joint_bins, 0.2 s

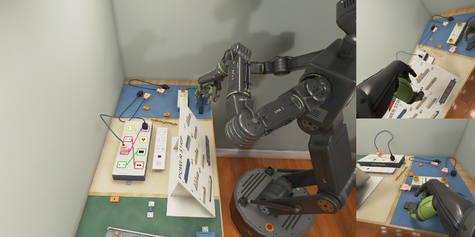R joints 53 -1 -60 51 76 -44 8, 535 168 861, -34 51 -79, 83 56 1, 23, tips 15 20 125, 15 74 125, 6 44 74, -10 40 66, -21 39 59. L joints 122 83 -98 134 75 -103 59, 348 378 1123, -16 18 -97, -94 -34 9, 29, tips 15 -16 124, 15 -78 125, 6 -44 74, -9 -41 66, -21 -39 59. Torso joints 461. Base. Camera -123 1023 1768, 51 -51 -70, -71 -71 1

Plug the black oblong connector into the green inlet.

128 127 125 122 134 132 122 62 128 128 128 128 128 128 128 128 128 128 128 128 128 128 128 128 128 128 128 128 128 128 76 128 128 128 128 128 128 128 128 128 128 128 128 128 128 128 128 128 128 128
